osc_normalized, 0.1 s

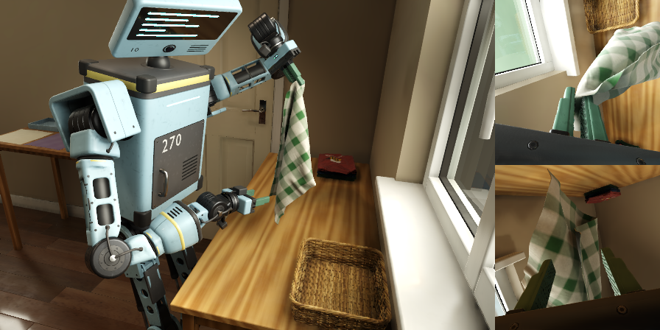R 313 106 973, 33 93 -17, -94 33 0, 59. L 384 225 1339, 64 0 -77, -74 25 -62, 9. Base. Camera 731 -885 1508, -39 84 -37, 90 43 3

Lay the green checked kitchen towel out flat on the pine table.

[0.000, 0.000, 0.000, 0.000, 0.000, 0.000, -0.07, 0.000, 0.000, 0.000, 0.000, 0.000, 0.000, 0.91, 0.000, 0.000, 0.000]
